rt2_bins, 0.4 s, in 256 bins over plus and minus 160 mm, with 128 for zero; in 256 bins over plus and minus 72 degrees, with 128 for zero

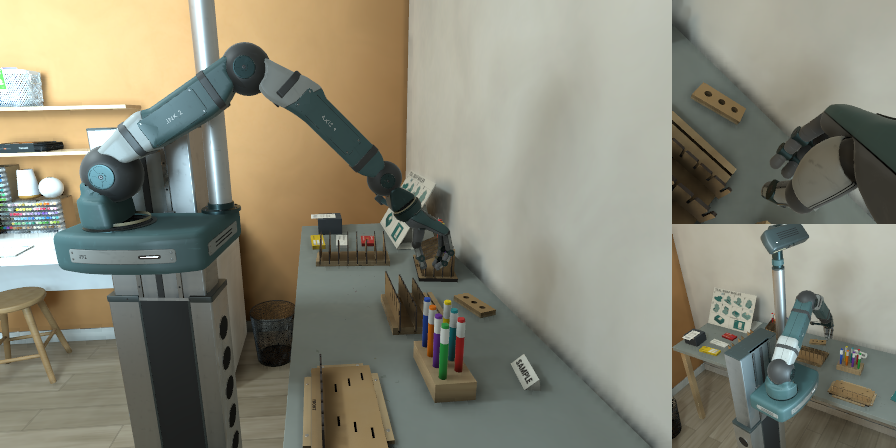R -70 659 192, 0 0 -100, -17 99 0, 15, tips 15 32 125, 21 61 125, 4 62 125. Base. Camera 858 510 534, -96 -7 -26, -7 100 -2

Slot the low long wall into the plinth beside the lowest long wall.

0 128 128 128 128 128 128 215 128 128 128 128 128 128 128 128 128 59 128 129
